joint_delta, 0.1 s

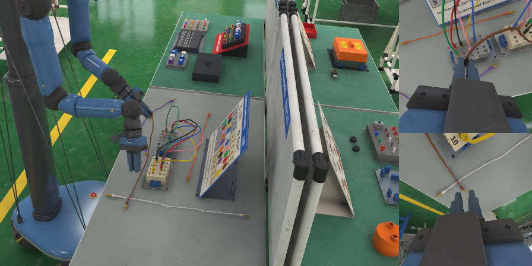R joints 11 -1 101 -19 -90 -81, 450 -361 122, 12 -35 -93, 92 -32 24, 16. L joints -50 -11 106 -35 -62 27, 432 -24 152, 74 -9 -67, -37 -88 -29, 8. Torso joints 806. Base. Camera 776 -1648 1189, -6 83 -56, 99 11 6

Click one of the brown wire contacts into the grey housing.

R472499467441511470500 L493500464433553639492 B500500500
